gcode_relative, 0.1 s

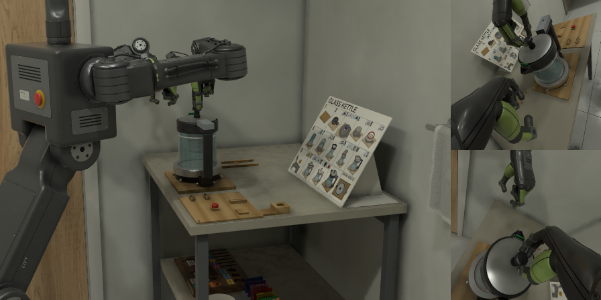R 541 49 249, -1 1 -100, 64 77 1, 20, tips 13 29 124, 24 65 126, 6 63 124, -10 41 57, -21 41 51. L 555 249 221, -1 2 -100, -37 93 2, 20, tips 17 -23 106, 17 -72 107, 6 -44 74, -10 -40 66, -21 -39 60. Base. Camera -841 -1546 623, 67 71 -24, 73 -69 0

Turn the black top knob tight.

T1 G91 G1 X0.5 Y0.0 Z-0.2 A-0.1 B0.0 C-9.5 S5.7
T1 M100 (little) -0.3 0.9 -0.7
T2 G91 G1 X0.0 Y0.0 Z0.0 A0.0 B0.0 C0.0 S20.4
